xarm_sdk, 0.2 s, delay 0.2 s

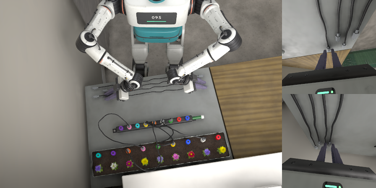R 495 -272 823, 10 -70 -70, 99 15 0, 20. L 412 275 830, -11 70 -71, -99 -16 0, 20. Base. Camera 919 28 2081, -33 -8 -94, -5 100 -6
right.set_servo_cartesian([495.4, -272.0, 823.1, -179.8, 45.3, 98.7])
right.set_gripper_position(134)
left.set_servo_cartesian([412.0, 275.0, 829.8, 180.0, 45.0, -81.1])
left.set_gripper_position(134)
base.move(0.0, 0.0, 0.0)

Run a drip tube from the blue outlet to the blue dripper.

right.set_servo_cartesian([506.2, -270.9, 821.0, -179.8, 45.2, 98.7])
left.set_servo_cartesian([411.4, 275.2, 819.5, 179.9, 45.1, -80.7])
base.move(0.0, 0.1, 0.0)
